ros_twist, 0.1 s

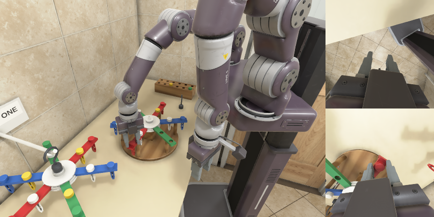R 460 101 924, -1 0 -100, 92 39 -1, 34. L 221 283 986, -1 -1 -100, -71 -70 1, 38. Base. Camera 337 657 1465, 0 -83 -56, -100 -1 1

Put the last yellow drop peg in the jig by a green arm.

right_twist: {linear: {x: -0.031, y: -0.095, z: 0.120}, angular: {x: -0.01, y: 0.01, z: -0.04}}
right_gripper: {position: 0.034}
left_twist: {linear: {x: 0.000, y: 0.000, z: 0.000}, angular: {x: 0.00, y: 0.00, z: 0.00}}
left_gripper: {position: 0.038}
cmd_vel: {linear: {x: 0.000, y: 0.000}, angular: {z: 0.00}}
